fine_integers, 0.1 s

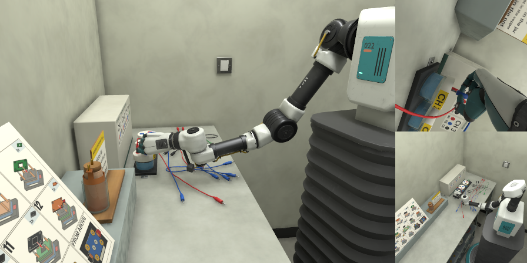R 601 -460 104, 32 -92 -25, 95 32 2, 1, tips 18 34 106, 19 54 108, 7 46 62, -10 44 56, -22 42 51. Base. Camera 715 561 512, -29 -90 -33, -95 31 0
60084,-45979,10448,11191,15455,-8490,57,1755,3413,10644,1880,5384,10817,669,4556,6234,-996,4357,5587,-2229,4228,5092,0,0,0

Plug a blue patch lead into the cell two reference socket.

60047,-46047,10360,11191,15475,-8504,0,2050,5609,9248,2483,3137,8868,664,4481,6174,-1003,4354,5574,-2195,4228,5111,-3,3,2
